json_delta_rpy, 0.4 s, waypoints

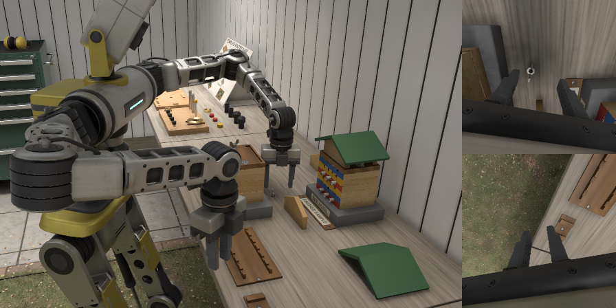R 390 -270 132, 0 0 -100, 41 91 0, 26. L 448 235 46, 0 0 -100, 97 25 0, 62. Base. Camera 559 -944 666, -20 89 -41, 97 22 1

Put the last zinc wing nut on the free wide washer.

{"right": {"position": {"x": -0.1, "y": -0.1, "z": -0.1}, "rotation": {"roll": 0.0, "pitch": 0.0, "yaw": 0.1}}, "left": {"position": {"x": 1.0, "y": 0.1, "z": -31.7}, "rotation": {"roll": 0.0, "pitch": -0.1, "yaw": 0.0}}}
